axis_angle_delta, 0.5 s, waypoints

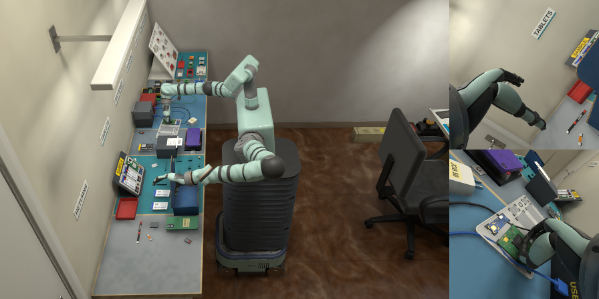R 517 -417 2, 0 1 -100, 9 100 1, 0, tips 15 34 87, 16 43 87, 5 38 53. L 423 397 274, 56 5 -83, -82 17 -55, 81, tips 13 10 103, 18 -89 104, 3 -89 105. Base. Camera 186 1482 1450, -1 -75 -66, -100 1 0

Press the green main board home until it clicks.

right position: 0.1 -0.3 1.5; rotation: -0.94 0.29 0.20 0.3; thumb: 0.0 -0.2 0.3; index: -0.1 0.3 0.4; middle: 0.0 -0.1 1.0
left position: 0.2 -0.2 0.1; rotation: 0.75 0.66 0.09 0.1
base: 0.0 0.0 0.0
